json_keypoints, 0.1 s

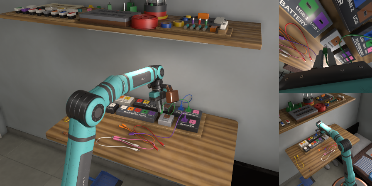R 780 -2 112, -5 -26 -96, 98 -18 -1, 15. Base. Camera -248 -594 864, 71 52 -48, 59 -81 1
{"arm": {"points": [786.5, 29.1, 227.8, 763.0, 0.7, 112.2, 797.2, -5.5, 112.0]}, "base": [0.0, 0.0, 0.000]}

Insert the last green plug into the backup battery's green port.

{"arm": {"points": [771.4, 32.8, 235.6, 766.8, 2.5, 118.9, 791.3, 9.5, 118.9]}, "base": [0.0, 0.1, 0.000]}
